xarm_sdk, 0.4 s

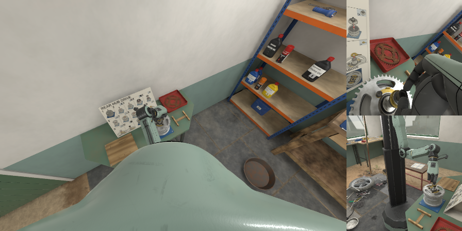R 577 74 203, 0 1 -100, 76 -64 0, 7, tips 22 37 128, 24 73 131, 8 54 76, -13 52 68. Base. Head -3 58. Camera 97 -4 992, 53 -3 -85, -5 -100 0
arm.set_servo_cartesian([576.8, 74.0, 203.0, -179.7, -0.5, 49.9])
arm.set_gripper_position(54)
arm.move_thumb(22.4, 37.2, 128.3)
arm.move_index(23.8, 73.3, 130.8)
arm.move_middle(8.2, 53.9, 75.9)
arm.move_ring(-13.4, 51.6, 67.6)
base.move(0.0, 0.0, 0.0)
head.move(-3.1, 58.1)

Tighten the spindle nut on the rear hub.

arm.set_servo_cartesian([576.5, 74.4, 201.7, -180.0, 0.2, 14.0])
arm.set_gripper_position(0)
arm.move_thumb(22.6, 44.6, 125.0)
arm.move_index(25.7, 64.8, 126.8)
arm.move_middle(8.2, 54.0, 75.8)
arm.move_ring(-13.3, 51.7, 67.5)
